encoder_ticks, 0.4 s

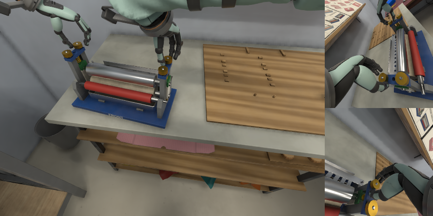R joints 136 34 -96 83 126 -117 147, 583 -14 174, -1 -6 -100, 82 -58 3, 31, tips 13 18 104, 18 61 105, 3 61 105. L joints 96 61 -46 60 139 -103 -10, 663 253 175, 0 -1 -100, -42 91 -1, 30, tips 13 -18 104, 18 -61 105, 3 -60 105. Torso joints 126. Base. Head 0 34. Camera 233 1 402, 62 0 -78, 0 -100 0
3596,2430,961,2996,3487,714,3720,31,13,18,104,18,61,105,3,61,105,3144,2744,1519,2727,3632,877,1931,30,13,-18,104,18,-61,105,3,-60,105,126,0,0,2048,2048,2440

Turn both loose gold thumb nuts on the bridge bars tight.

3560,2476,1018,3056,3402,756,3610,31,13,18,104,18,61,105,3,61,104,3145,2744,1519,2728,3632,877,1931,31,13,-17,104,18,-61,105,3,-60,105,126,0,0,2048,2048,2439
